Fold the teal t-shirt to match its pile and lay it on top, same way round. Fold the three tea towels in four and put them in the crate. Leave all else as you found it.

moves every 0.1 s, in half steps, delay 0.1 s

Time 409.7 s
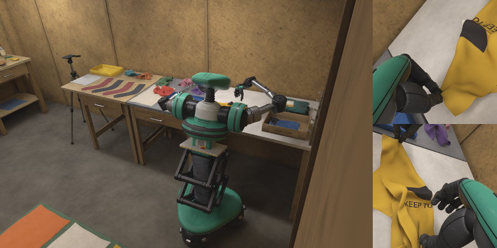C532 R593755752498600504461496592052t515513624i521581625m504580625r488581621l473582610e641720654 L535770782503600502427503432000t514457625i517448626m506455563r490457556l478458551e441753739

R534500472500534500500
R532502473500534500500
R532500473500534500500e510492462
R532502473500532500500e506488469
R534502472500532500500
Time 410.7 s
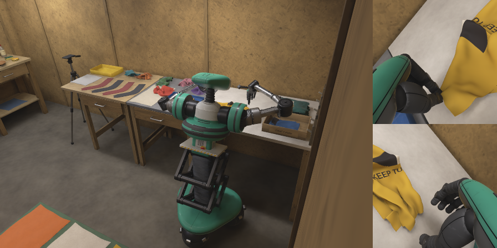C532 R610757739501600506518494598052t515513624i521581625m504580625r488581621l473582610e645719637 L535770782503600502427503432000t514457625i517448626m506455563r490457556l478458551e441753739

R511504491
R503502497499504499500
hold
hold
R497504506499502501500t500505500i500497500m500498500r500497500l500499500
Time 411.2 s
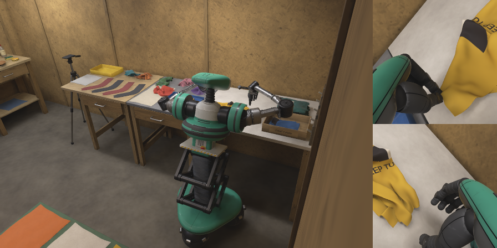C532 R612758738501600505524495597052t515513624i521581625m504580625r488581621l473582610e646719637 L535770782503600502427503432000t514457625i517448626m506455563r490457556l478458551e441753739

R494512511497504500500t500507500i500495500m500495500r500495500l500497500
R492524517496508501500
R490532521496510501500i500495500m500495500r500495500l500497500
R492536523496510501500t500503500i500499500m500499500l500496500
R492536520496508501500t500511498i500494499m500498499
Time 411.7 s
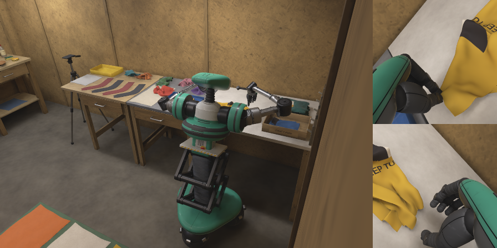C532 R610764743500600502530498595039t515520624i521574625m504574625r488575621l473578610e645720643 L535770782503600502427503432000t514457625i517448626m506455563r490457556l478458551e441753739

R494536514496506501500t500501500i500499500m500499500
R496536510497504500500t500508499i500495500m500497500
R496538507t500494501i500501501m500499501e497506511
R497538506e499506507
R500538503
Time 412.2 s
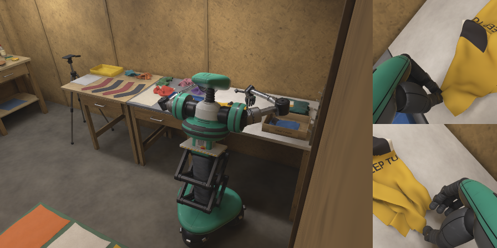C532 R609773745500600499533500594034t515523624i521572626m504573625r488574621l473576610e644722648 L535770782503600502427503432000t514457625i517448626m506455563r490457556l478458551e441753739

R499540501
R499534501
R499524501
R500512500
hold
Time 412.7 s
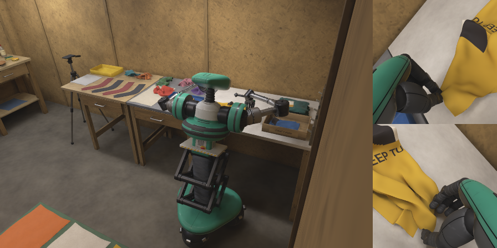C532 R608781746500600500533500595037t515520624i521573626m504573625r488574621l473576610e644725649 L535770782503600502427503432000t514457625i517448626m506455563r490457556l478458551e441753739

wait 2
Rt500505500i500494500m500495500r500496500l500497500
hold
Rt500505500i500494500m500495500r500496500l500497500
Rt500505500i500494500m500495500r500496500l500496500
Ri500494500m500495500r500496500l500496500
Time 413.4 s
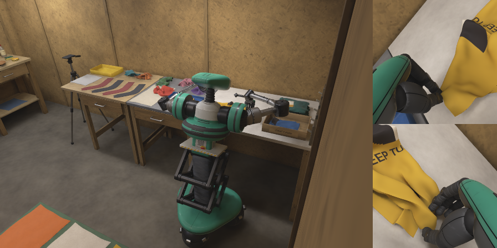C532 R608781746500600500533500594026t515525624i521566626m504568625r488570621l472573610e644725649 L535770782503600502427503432000t514457625i517448626m506455563r490457556l478458551e441753739

Rt500504500i500494500m500495500r500496500l500495500
Rt500504500i500493500m500495500r500496500l500495500
Rt499504500i500493500m500495500r500496500l500495500
Rt499504500i500493500m500495500r500496500l500494500
Rt500505500i500493500m500494500r500496500l500494500
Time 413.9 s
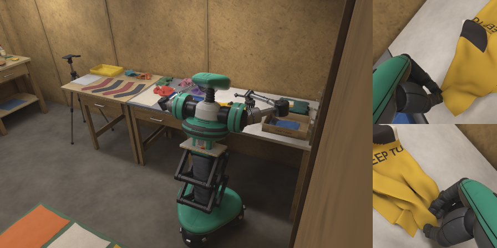C532 R608781746500600500533500594012t515531625i521556626m504560626r488563621l472565610e644725649 L535770782503600502427503432000t514457625i517448626m506455563r490457556l478458551e441753739

Rt500505500i500493499m500494500r500496500l500494500
Rt500505500i500493498m500494500r500496500l500494500
Rt500505500m500494500r500496500l500494500
Rt500507500m500494500r500496500l500494500
Rt500504499i499498499r500495500l500493499
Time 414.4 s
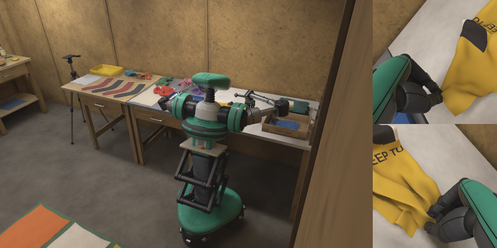C532 R608781746500600500533500594002t515535625i522550626m504552626r488557621l472556610e644725649 L535770782503600502427503432000t514457625i517448626m506455563r490457556l478458551e441753739

Rt501516495i499491497m500495497r500491500l501494499
Rt503528489i498484494m501491495r500491500
Rt504537483i497479491m501489494r500494500
hold
hold
